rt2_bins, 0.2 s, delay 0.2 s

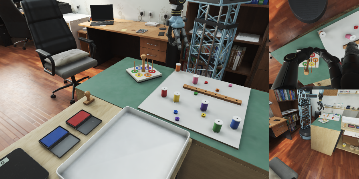R 414 111 992, 0 0 -100, 1 100 0, 0, tips 0 -12 175, 30 112 167, 0 8 178, -30 110 168. Base. Camera 1179 1026 1390, -38 -74 -56, -89 46 -2

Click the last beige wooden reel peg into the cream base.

0 128 128 128 128 128 128 255 128 128 128 128 128 128 128 128 128 128 128 128 128 128 103
